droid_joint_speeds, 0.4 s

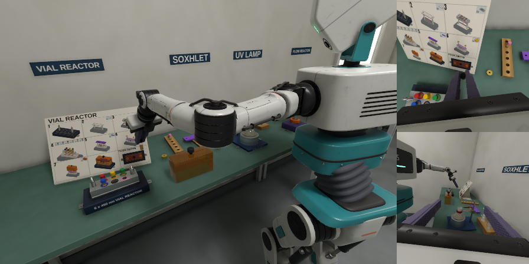R joints 34 38 -16 95 127 -80 117, 449 -102 1085, -8 99 -7, 100 8 3, 128. L joints 87 122 -86 98 -93 54 8, 303 735 989, 53 31 -79, 51 -86 1, 16. Torso joints 352. Base. Camera -448 614 1331, 90 -17 -41, -20 -98 -5

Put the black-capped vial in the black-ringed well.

[0.00, 0.00, 0.00, 0.00, 0.00, 0.00, 0.00, 0.00, 0.15, 0.19, -0.01, -0.60, 0.55, 0.19, -1.10, 0.92, -0.001, 0.000, 0.000, 0.000]
